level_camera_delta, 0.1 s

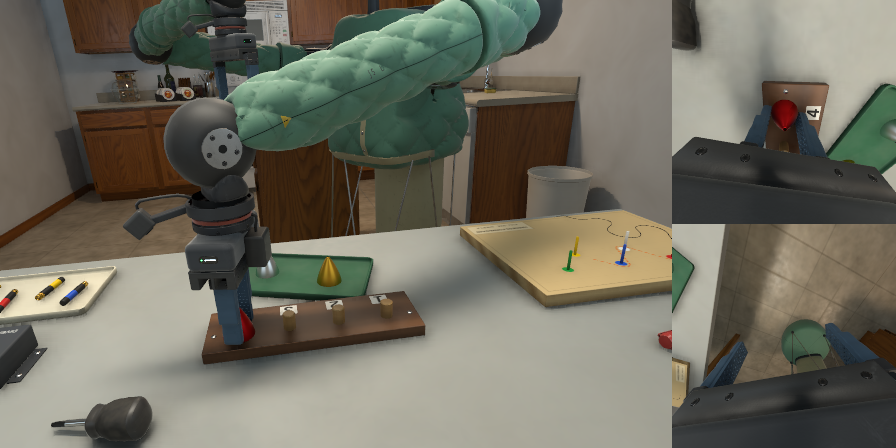R -213 41 935, 0 100 0, -71 0 70, 110. L -127 270 416, 0 100 0, 5 0 100, 36. Camera 1102, -2 35 94, 100 5 0

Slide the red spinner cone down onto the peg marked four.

R500500500500500500500 L499504501500500500497
